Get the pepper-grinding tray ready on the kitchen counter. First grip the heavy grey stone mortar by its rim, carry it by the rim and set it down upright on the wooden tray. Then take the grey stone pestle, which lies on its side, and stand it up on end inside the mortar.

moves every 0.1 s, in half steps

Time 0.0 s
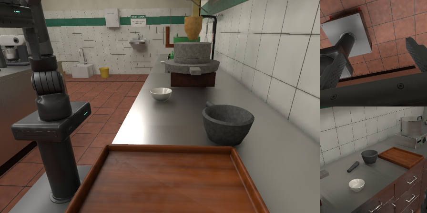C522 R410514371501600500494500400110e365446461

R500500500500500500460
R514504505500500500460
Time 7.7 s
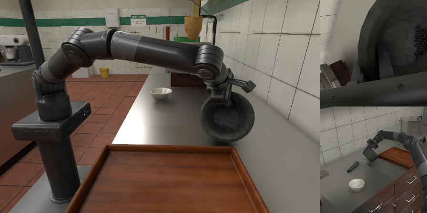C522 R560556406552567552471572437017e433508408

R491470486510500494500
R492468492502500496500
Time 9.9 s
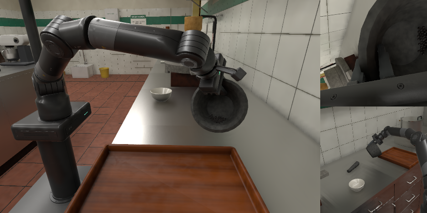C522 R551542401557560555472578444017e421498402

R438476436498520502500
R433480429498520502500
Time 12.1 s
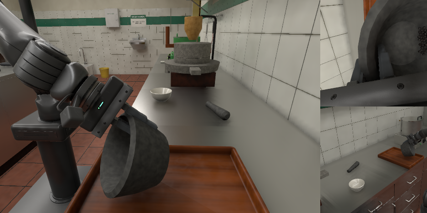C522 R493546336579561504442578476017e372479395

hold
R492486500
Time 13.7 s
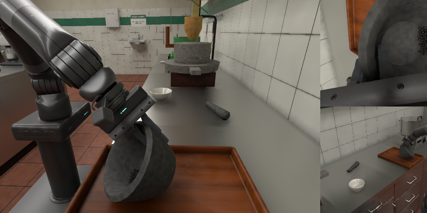C522 R499555339564577498426560470017e388477401

R528508513485500537500
R528508513485500537500
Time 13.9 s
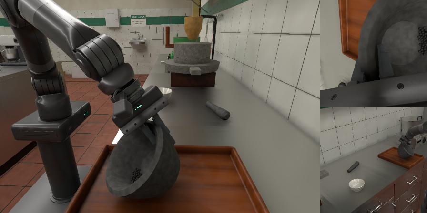C522 R503557340553585494419548467017e398477405

R526512513483500537500
R526514513483500537500
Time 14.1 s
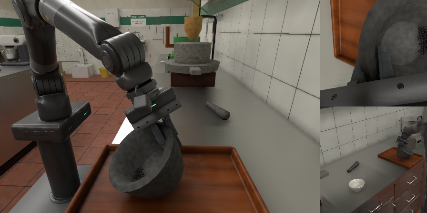C522 R506560342541590489413535465017e406479409

R524518511483500537500
R522520509483500537500
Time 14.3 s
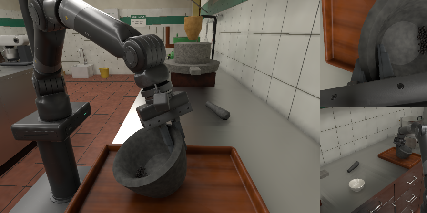C522 R509563343529594484409521463017e415482412

R520522509483500535500
R516524507485500535500
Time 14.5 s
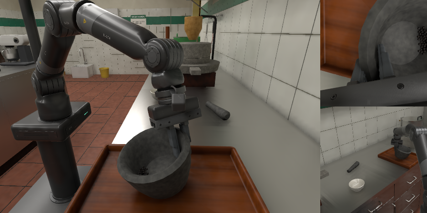C522 R511565344520596480408511463017e423487415

R514524505485498531500
R510522504487500530500
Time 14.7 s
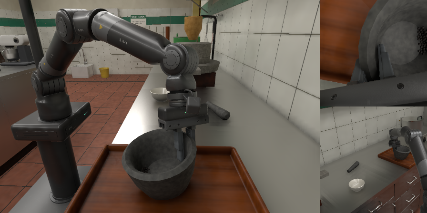C522 R513570345505596474408494462017e430493417

R506518502489500524500
R504514502491498520500
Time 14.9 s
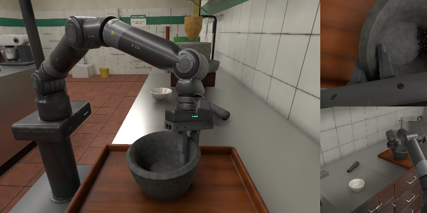C522 R514573345496595469408484463017e435498419

R500506500495498514500
R498510498498498510500
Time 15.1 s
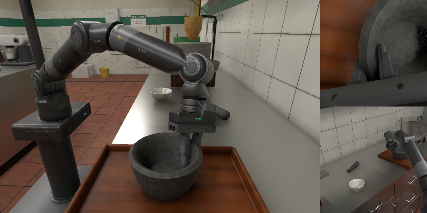C522 R515574345491594467409479464017e438501419

R496506498500498504500
hold
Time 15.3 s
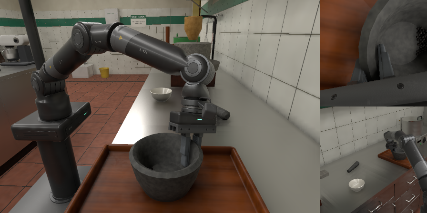C522 R515574345491594467409478464017e438501419

hold
hold
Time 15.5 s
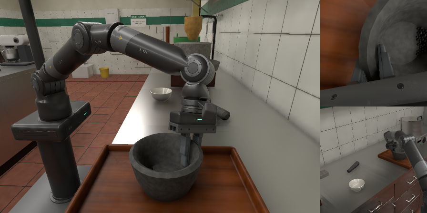C522 R515574345491594467409478464017e438501419

hold
hold
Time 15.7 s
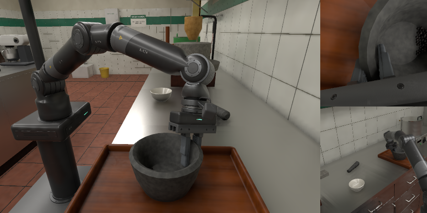C522 R515574345491594467409478464017e438501419

hold
hold
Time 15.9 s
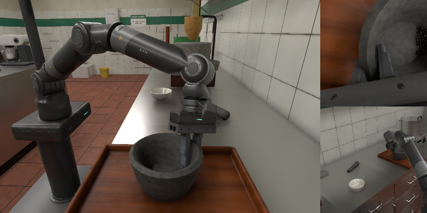C522 R515574345491594467409478464017e438501419

hold
R496512496502498502525
hold
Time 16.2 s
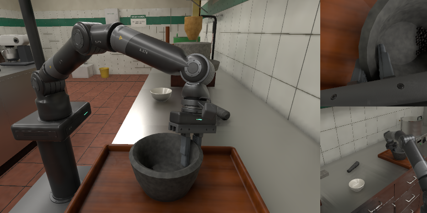C522 R515574345491594467409478464017e438501419

hold
hold
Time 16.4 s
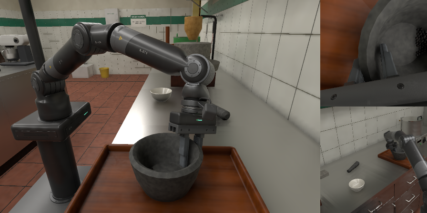C522 R515575345491594467410478463029e438501419

hold
hold
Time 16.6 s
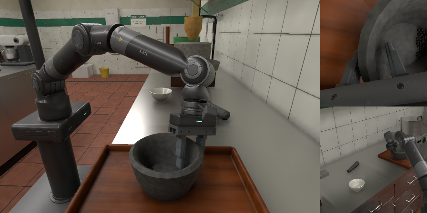C522 R515576345491594467410478463042e438502419

R498504502
hold
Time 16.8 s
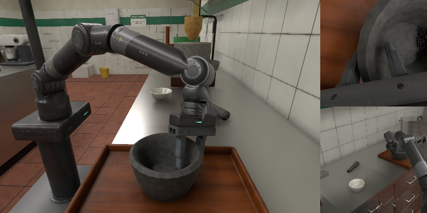C522 R514576345490594467410478463042e438502419

hold
hold
R502480508
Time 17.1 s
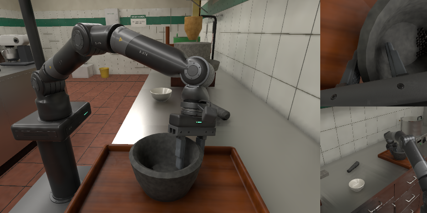C522 R514576345490594467410478463042e438502419

R503458514
R507434522
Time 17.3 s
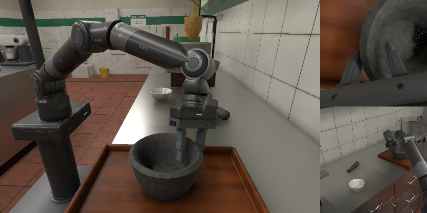C522 R515570347490594467410478463042e438500420

R507424528
R511418536
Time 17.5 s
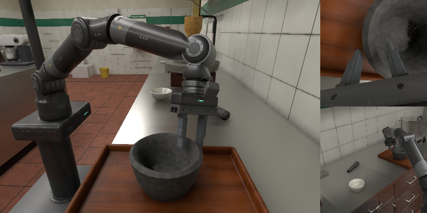C522 R516562350491594467410478463042e437497422

R514426545498500498522
R521450565498502494500
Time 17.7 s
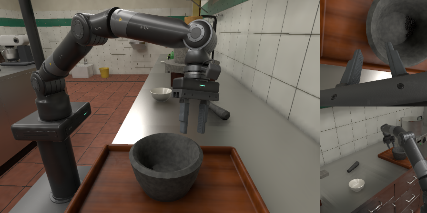C522 R518555355492594467410479463042e436494425

R529474585498504492500
R534496597496504490500
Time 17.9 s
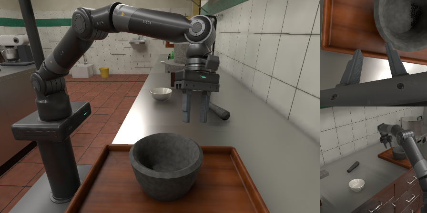C522 R521553365494594466408482464044e436490430

R534508601496502488500
R534512603496502488500
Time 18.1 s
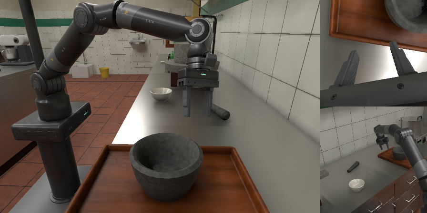C522 R524554375498594465407485465062e435485436

R536512603496504488500
R536512603496504488500
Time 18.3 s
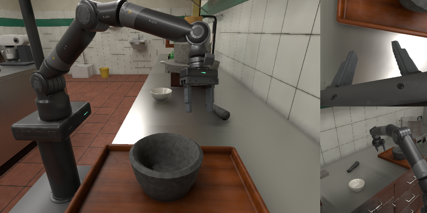C522 R527555384501593464406488467064e435483442

R534512601498504488500
R536512601498502488500
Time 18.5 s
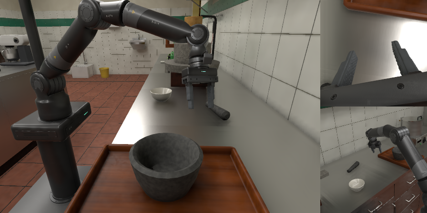C522 R531557394504593463406491468064e436481448

R536512603496502488500
R536512603496504488500e504494548
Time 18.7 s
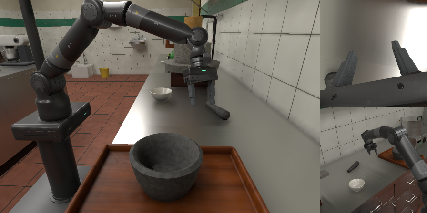C522 R536558408509592461405496469064e436480454

R534512601496504488500e506498546
R534512601496504488500e508500548
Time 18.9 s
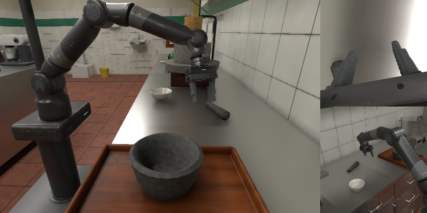C522 R539560418512591460404500471064e437479458

R536512603496502488500
R536512603496502488500
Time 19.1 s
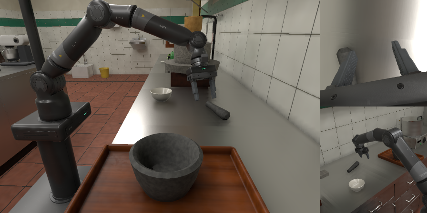C522 R543561429515590458404503472064e438480464

R534512601496504488500
R534512603496504488500
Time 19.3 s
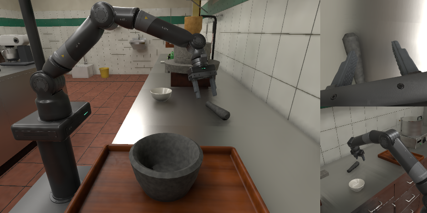C522 R546562440518588457404507474064e439481470

R534510601496504488500
R534510599496502488500
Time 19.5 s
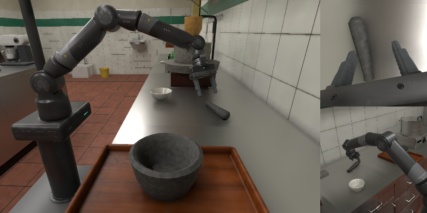C522 R549563448521587456404510475064e441483476

R532512591498502490500
R525508571498502492500
